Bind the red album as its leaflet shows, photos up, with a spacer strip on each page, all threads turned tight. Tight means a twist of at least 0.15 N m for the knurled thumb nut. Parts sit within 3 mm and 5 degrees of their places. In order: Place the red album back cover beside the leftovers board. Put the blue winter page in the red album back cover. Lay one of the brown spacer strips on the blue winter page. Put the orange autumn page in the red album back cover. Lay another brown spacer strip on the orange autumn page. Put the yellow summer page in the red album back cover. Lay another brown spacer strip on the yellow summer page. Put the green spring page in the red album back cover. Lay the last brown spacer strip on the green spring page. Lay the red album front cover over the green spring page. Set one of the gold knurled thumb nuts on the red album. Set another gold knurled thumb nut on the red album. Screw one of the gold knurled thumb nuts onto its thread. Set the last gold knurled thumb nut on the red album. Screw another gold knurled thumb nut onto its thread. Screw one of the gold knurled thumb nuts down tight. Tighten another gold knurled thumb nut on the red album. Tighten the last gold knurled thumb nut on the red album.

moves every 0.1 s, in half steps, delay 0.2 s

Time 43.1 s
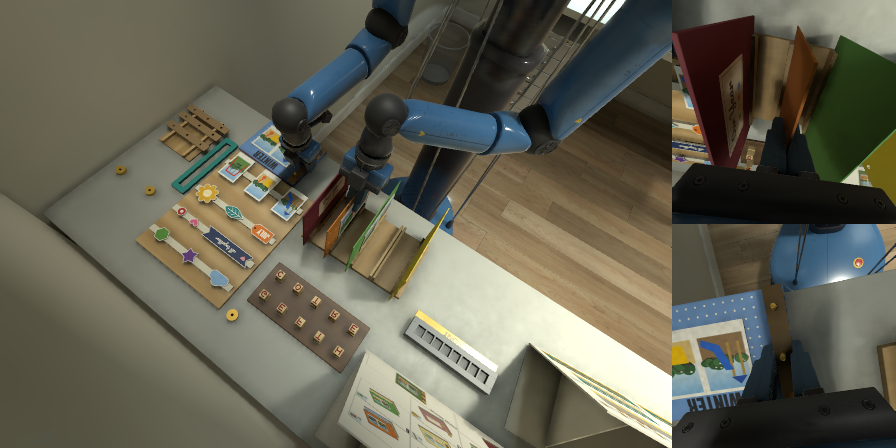C563 R497696393515597520580500440021e540625440 L524670347486596477584498445006e611624368

R500500500500500500510
R500500502500500500509
hold
hold
R500498500
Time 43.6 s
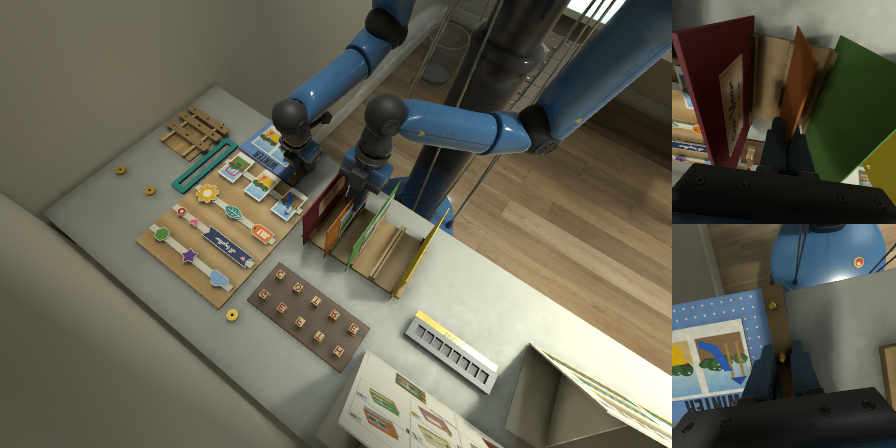C563 R497696393515597520580500440025e540625440 L524670347486596477584498445006e611624368

R500478500 L500490500
R500452498500500502506 L500478500
R491446494493492515500 L500466500
R478452488485482532500 L500458500
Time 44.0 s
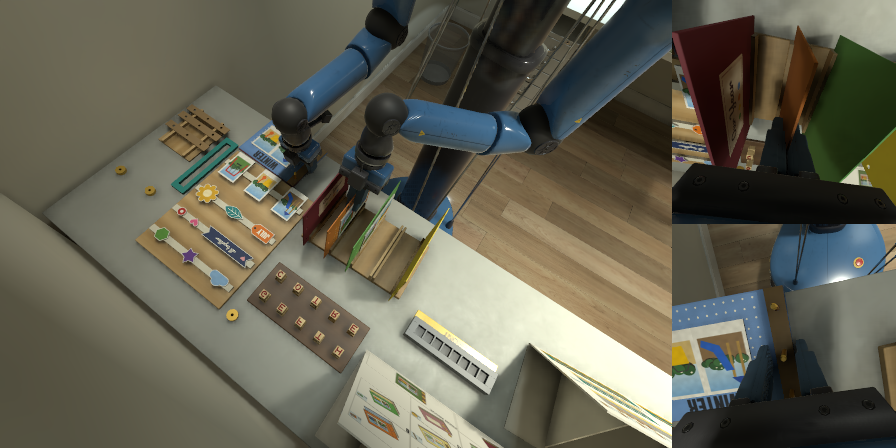C563 R497694393515597520580500440030e541625441 L525669347486596477584498445006e611624368

R459462479478474549500 L500452500
R440474468474468561500 L500446500
R422488459475466565500 L507436495510500514500
R409498452475466567500 L518428487521500532500
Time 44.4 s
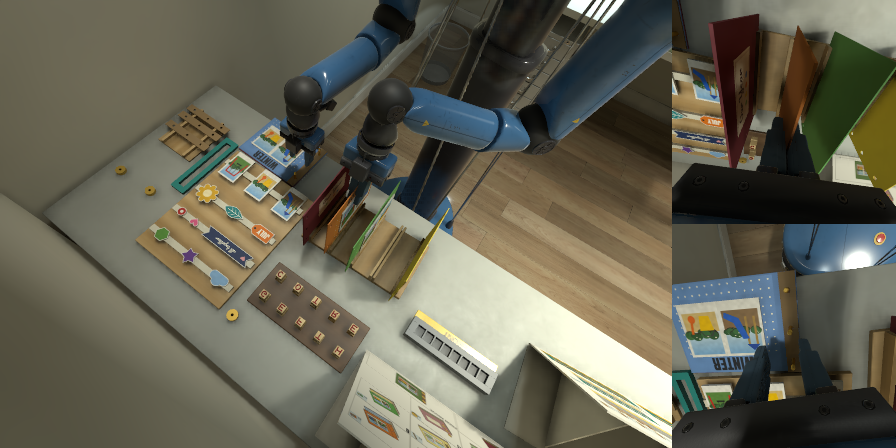C563 R492684390491599510585512449036e546625448 L524661347486596477584499445006e610624368

R401500447474466569500 L532420477524500536500
R404496446474464569500 L539412472521500532500
R413490449473462564500 L534420477516496523500
R426484457474460561500 L523434486514492512500
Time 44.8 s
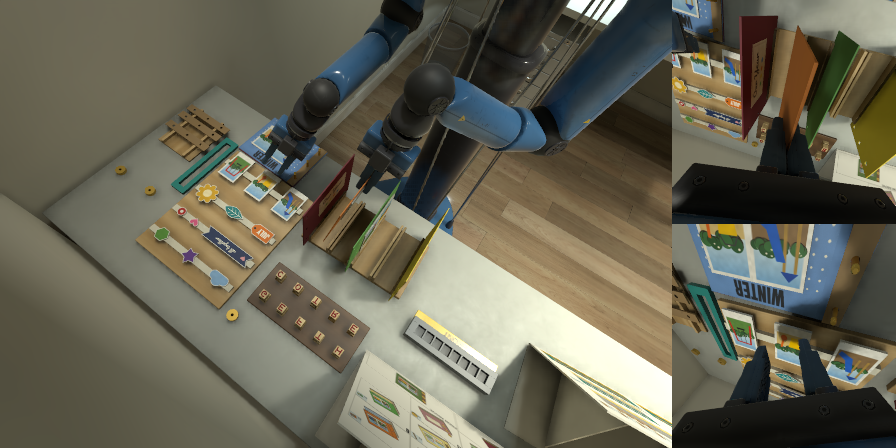C563 R470682378442579480580551467036e551624454 L529642344466593491581524447006e619625368

R440480468474460557500 L502446498523484510500
R455478480475460551500 L478456513537472510500
R467474492476458547500 L462464522547466510500
R481468507476458545500 L451468528552464505500
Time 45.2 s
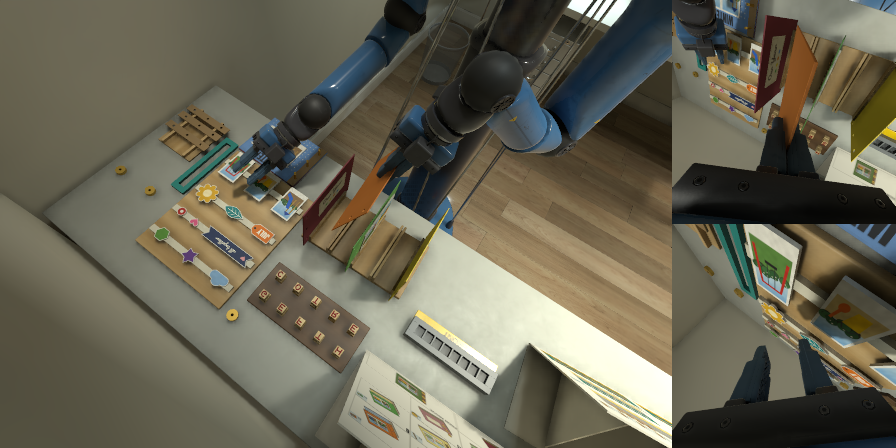C563 R456679370426546451562574475036e552624453 L533629341456590499581539456006e617625367

R492464521479460541500 L442472535553466497500
R504458537479458539500 L439480541554468491500
R514454553481458539500 L438488542555470485500
R524450565481458539500 L440494543555472477500
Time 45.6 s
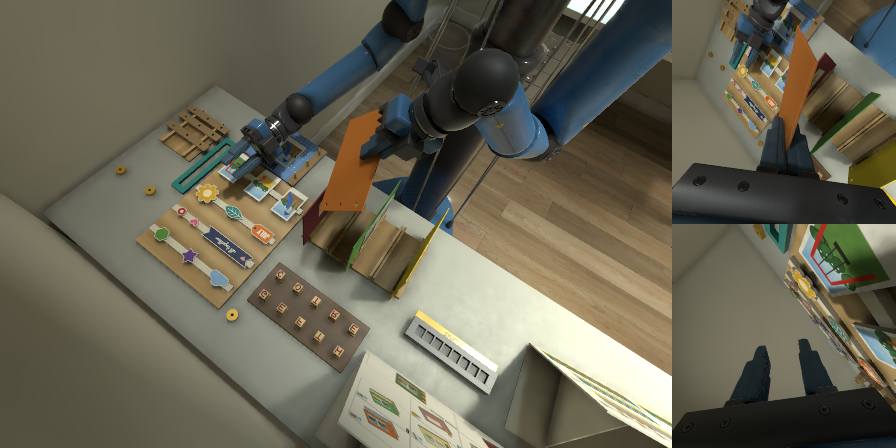C563 R452672372439508422540589478036e549624446 L521622348451584523587550501006e604623361

R534444575483456542500 L444500541552474470500
R542438578485452544500 L451506540550474466500
R545440570486448546500 L455514539550472458500
R544446554488448547500 L458520536551472452500
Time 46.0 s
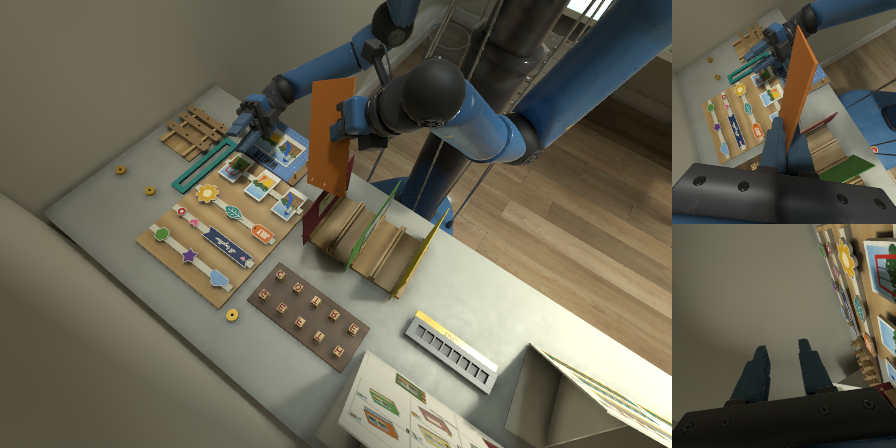C563 R458661387469483407520595476036e540625444 L508621358460579547590524536006e591619356

R534458528490456537500 L465528531549474447500
R522472504494466523500 L471536526546474443500
R511484494498480512500 L478540521542476440500
L483542517540476440500
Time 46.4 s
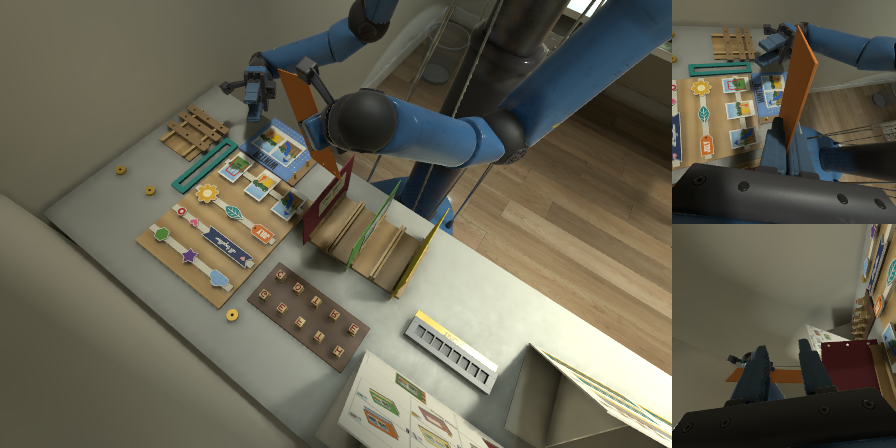C563 R466651397505472404502596473036e529623445 L500625365475571566583480553006e583615354

R502498498498498502500 L487542516540476440500
R500498500 L487540516541478438500
L487536516539480437500
L485532516536482441500
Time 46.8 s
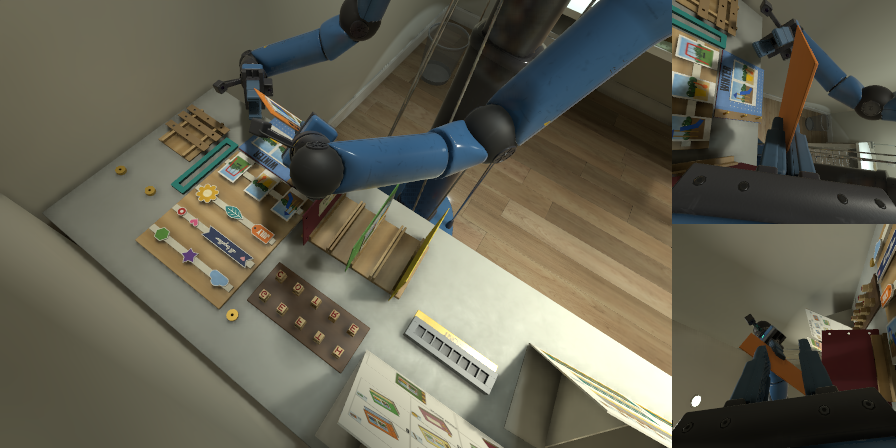C563 R467650396515472405499596471036e525623446 L496636369492551586546426548006e573608349

L487522516528486452500
L492510513518490466500
L497504508509494483500
hold
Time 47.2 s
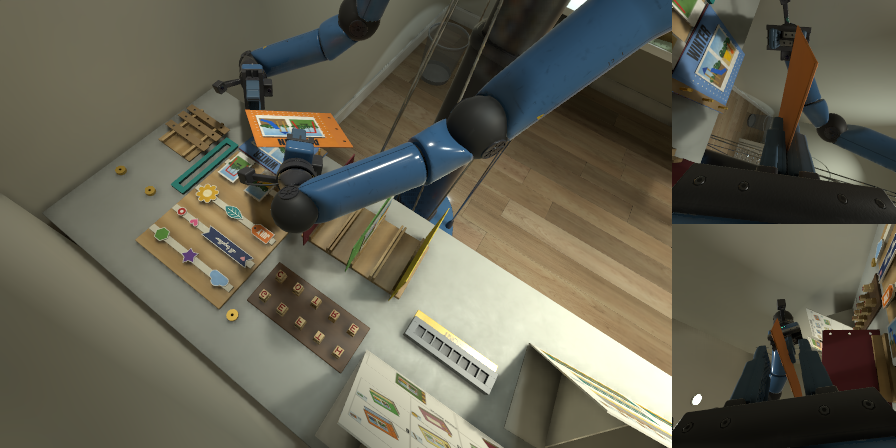C563 R467650396515471405499596471036e525623446 L492641373498530595506405530006e565601346

hold
hold
R505492481
R509484461
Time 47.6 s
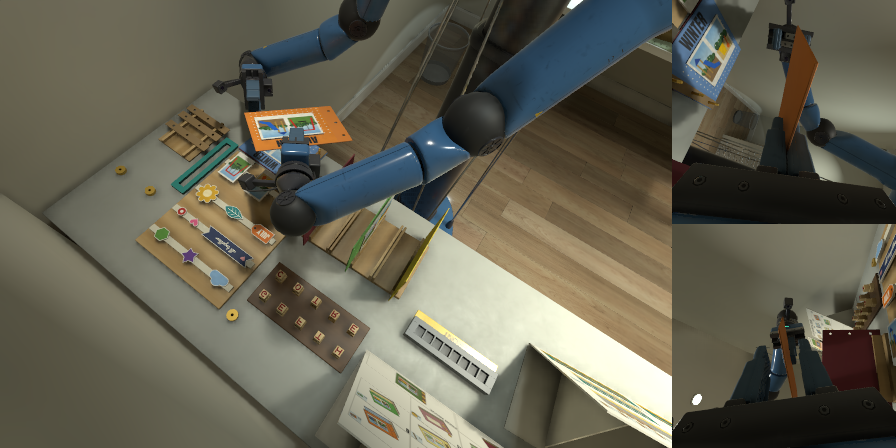C563 R467649396515471405499596471036e525623446 L492642373497527596502404527006e564600346

R509482455
R509484461500502500464
R506492477
hold
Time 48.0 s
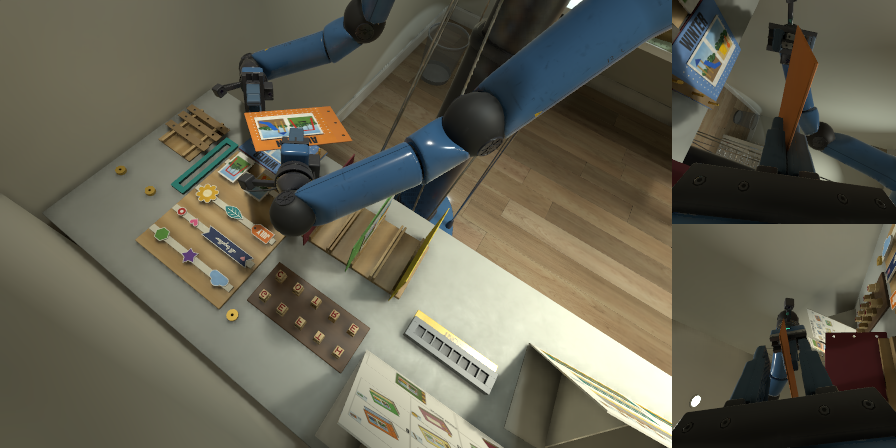C563 R468647390515472405499596471036e528623444 L492642373497527596502404527006e564600346

hold
hold
hold
hold
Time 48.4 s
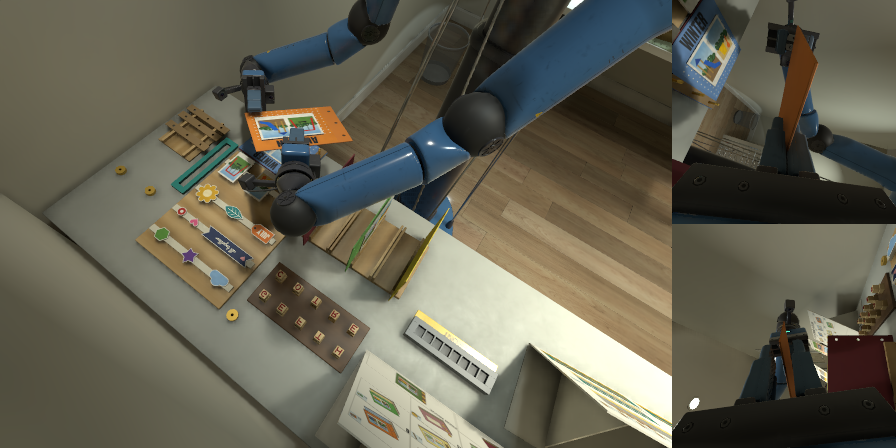C563 R469646387514472405499596471016e530624444 L492642373497527596502404527006e564600346

hold
L500498500500500500530
hold
hold
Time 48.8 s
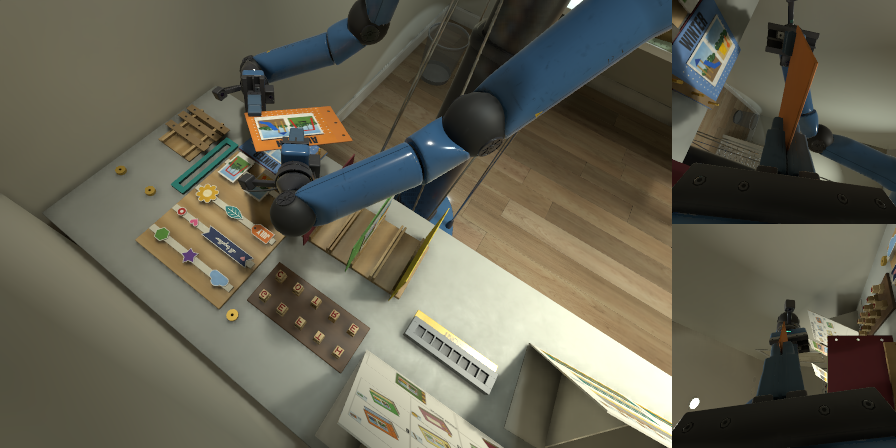C563 R469646387514471405499596471001e530624444 L492642373497527596502404527006e564600346

L500500500
hold
hold
hold
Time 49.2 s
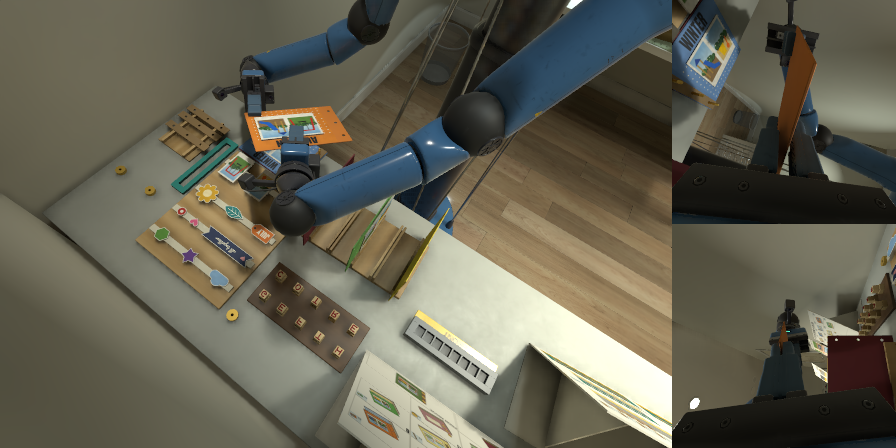C563 R469646387514472405499596471001e530624444 L492642373497527596502404527032e564600346

hold
L501498496
L502490466
L501480433
L503478423
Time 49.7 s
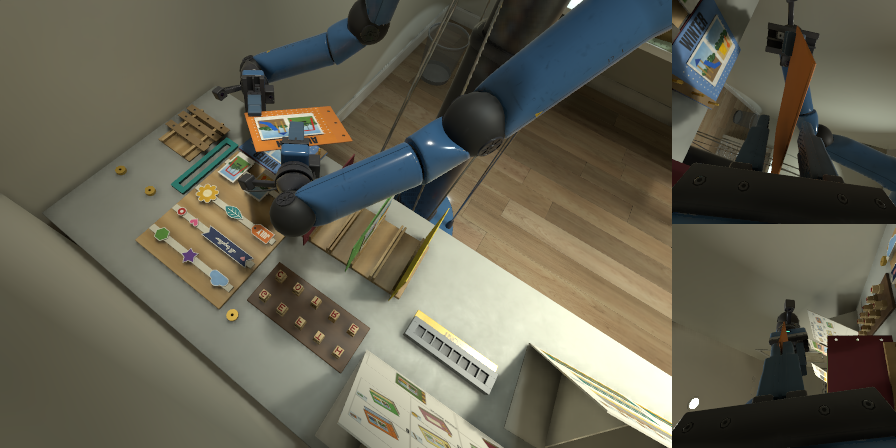C563 R469646387514472405499596471001e530624444 L492641372497527596502404527036e563599344

R500502502500502498500 L503484436498502502540
R498520524502514498500 L506510475487510508540
R497540552507528497500 L509538518473518518540
R499562581511544496500 L515562547457524529540
